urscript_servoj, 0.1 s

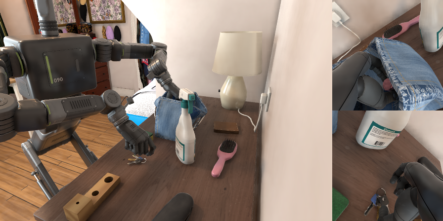R joints 82 20 -98 106 -143 75 -96, 473 18 31, 0 0 -100, 98 20 0, 32, tips 15 15 108, 16 79 109, 6 43 74, -10 40 66, -22 39 60. L joints 77 73 -84 127 44 -67 81, 448 279 94, 3 -14 -99, -97 -24 0, 21, tips 16 -27 124, 24 -63 125, 6 -65 125, -10 -43 56, -22 -42 51. Torso joints 238. Base. Camera 925 -401 472, -56 72 -40, 79 61 -2
servoj([1.4257, 0.3480, -1.7146, 1.8422, -2.5008, 1.3052, -1.6694]) # right
rq_move(171) # right
set_thumb([0.015, 0.015, 0.108]) # right
set_index([0.016, 0.079, 0.109]) # right
set_middle([0.006, 0.043, 0.074]) # right
set_ring([-0.010, 0.040, 0.066]) # right
set_little([-0.022, 0.039, 0.060]) # right
servoj([1.3415, 1.2669, -1.4615, 2.2243, 0.7715, -1.1623, 1.4099]) # left
rq_move(198) # left
set_thumb([0.016, -0.027, 0.124]) # left
set_index([0.024, -0.063, 0.125]) # left
set_middle([0.006, -0.065, 0.125]) # left
set_ring([-0.010, -0.043, 0.056]) # left
set_little([-0.022, -0.042, 0.051]) # left
set_torso([0.238])
set_base([0.000, 0.000, 0.0000])

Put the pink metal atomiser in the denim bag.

rq_move(170) # right
set_thumb([0.015, 0.014, 0.108]) # right
set_index([0.016, 0.080, 0.109]) # right
set_middle([0.006, 0.044, 0.073]) # right
set_little([-0.021, 0.039, 0.060]) # right
servoj([1.3409, 1.2671, -1.4619, 2.2238, 0.7707, -1.1616, 1.4101]) # left
rq_move(176) # left
set_thumb([0.016, -0.022, 0.124]) # left
set_index([0.024, -0.071, 0.125]) # left
set_middle([0.006, -0.071, 0.125]) # left
set_ring([-0.010, -0.042, 0.057]) # left
set_little([-0.021, -0.041, 0.052]) # left
set_base([0.000, 0.000, -0.0002])
